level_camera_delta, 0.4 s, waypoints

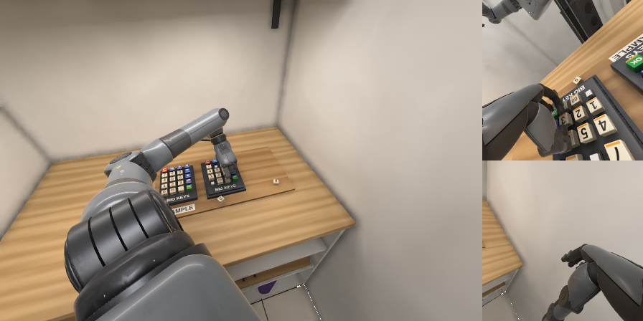R 340 199 133, 0 100 0, 77 0 64, 96, tips 17 -13 122, 29 106 123, 6 107 125, -18 107 121. L -57 561 546, 13 99 3, -48 3 88, 10, tips 17 -27 107, 25 -62 109, 6 -45 63, -14 -43 56. Base. Head 50 42. Camera 607, 0 67 75, 100 0 0

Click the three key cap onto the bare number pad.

R500500501 L499492499500504503490t502490497i499510495m500501510r500502508 B500500500
